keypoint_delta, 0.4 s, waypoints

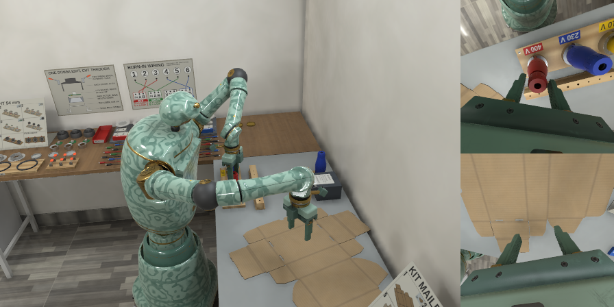R 177 864 970, 1 100 0, 58 0 -81, 66. L -42 902 1394, 0 100 0, 45 0 90, 45. Base. Camera 1045, -3 49 87, 100 6 0

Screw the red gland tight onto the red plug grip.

R501500500 L500500500485500468516500532 B500500500
